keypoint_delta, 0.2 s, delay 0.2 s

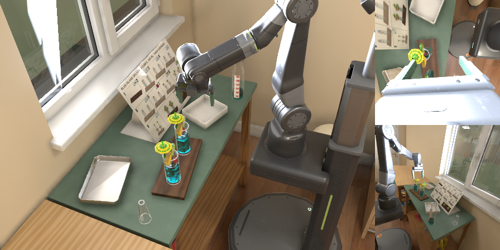R -23 928 1156, 6 98 21, 97 -1 -24, 110. Base. Camera 1220, -4 67 74, 100 6 0

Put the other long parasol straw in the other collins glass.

done
